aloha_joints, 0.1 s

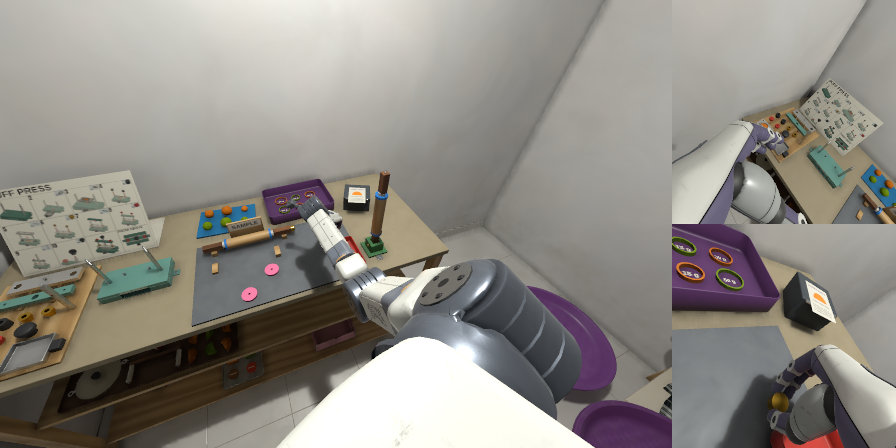R joints 30 18 15 62 -23 -75 59, 581 -554 52, 0 0 -100, 21 -98 0, 18, tips 15 29 124, 24 60 126, 6 62 125, -10 42 57, -22 41 52. L joints 33 52 4 123 61 -88 90, 541 297 466, 39 -71 -58, -79 -58 18, 96, tips 15 12 123, 21 -106 124, 4 -106 125, -13 -107 122, -28 -104 102. Torso joints 806. Base. Head -49 42. Camera 105 -63 723, 49 -56 -67, -75 -66 0
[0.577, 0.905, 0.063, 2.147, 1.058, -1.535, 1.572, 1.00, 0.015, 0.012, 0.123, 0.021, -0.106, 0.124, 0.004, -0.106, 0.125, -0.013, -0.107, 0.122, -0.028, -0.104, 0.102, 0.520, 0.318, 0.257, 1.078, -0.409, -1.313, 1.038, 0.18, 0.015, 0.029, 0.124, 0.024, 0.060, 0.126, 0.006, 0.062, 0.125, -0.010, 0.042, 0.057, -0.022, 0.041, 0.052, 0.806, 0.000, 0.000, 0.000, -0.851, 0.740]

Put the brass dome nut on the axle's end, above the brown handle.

[0.577, 0.905, 0.063, 2.148, 1.058, -1.535, 1.573, 1.00, 0.015, 0.012, 0.123, 0.021, -0.106, 0.124, 0.004, -0.106, 0.125, -0.013, -0.107, 0.122, -0.028, -0.104, 0.102, 0.470, 0.351, 0.276, 1.231, -0.313, -1.357, 0.871, 0.03, 0.017, 0.041, 0.121, 0.023, 0.052, 0.123, 0.006, 0.057, 0.123, -0.011, 0.043, 0.056, -0.022, 0.042, 0.051, 0.806, 0.000, 0.000, 0.000, -0.851, 0.740]
